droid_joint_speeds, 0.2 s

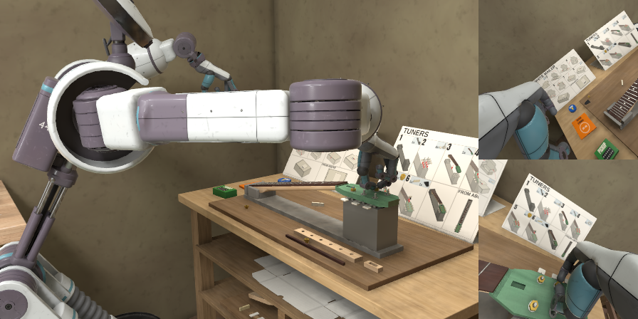R joints 124 54 -101 112 57 -64 67, 765 -202 171, -1 1 -100, 100 1 -1, 0, tips 25 44 134, 27 71 136, 9 54 81. L joints 116 97 -68 121 85 -73 26, 561 517 352, 0 0 -100, -100 0 0, 42, tips 22 -16 147, 21 -101 148, 9 -55 93. Torso joints 425. Base. Camera -19 -1274 566, 33 92 -23, 94 -35 -4

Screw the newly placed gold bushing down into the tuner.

[-0.01, -0.38, 0.00, -0.05, -0.15, -1.23, 1.75, 1.00, 0.000, 0.000, 0.000, 0.000, 0.000, 0.000, 0.000, 0.005, -0.003, 0.00, 0.00, -0.01, 0.00, 0.00, 0.00, 0.00, 0.65, 0.000, 0.000, 0.000, 0.000, 0.000, 0.000, 0.000, 0.000, 0.000, 0.003, 0.000, 0.000, 0.00]
